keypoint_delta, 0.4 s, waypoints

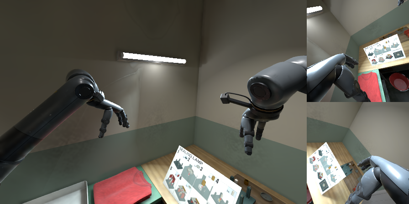R 311 204 362, 0 100 0, 57 0 82, 96, tips 17 -13 122, 29 106 124, 6 107 125, -18 107 121. L -158 202 458, 0 100 0, -57 0 -82, 96, tips 17 13 122, 29 -106 123, 6 -107 125, -18 -107 121. Base. Head 35 11. Camera 764, 0 19 98, 100 0 0

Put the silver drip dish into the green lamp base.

R501500497501500500501499500 L502499498500500500500500500 B522500476
